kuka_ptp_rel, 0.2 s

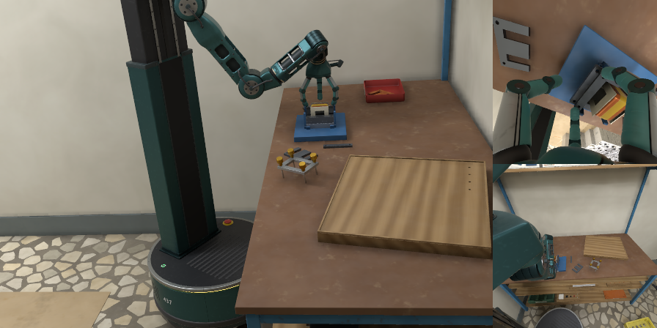R joints -39 25 101 44 -113 119, 358 318 87, 0 0 -100, 54 -84 0, 79, tips 0 -32 150, 48 28 153, -49 28 153. Torso joints 612. Base. Camera 1497 -1322 774, -62 66 -42, 76 65 -10

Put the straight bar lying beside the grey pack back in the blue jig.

GRIP(63.9)
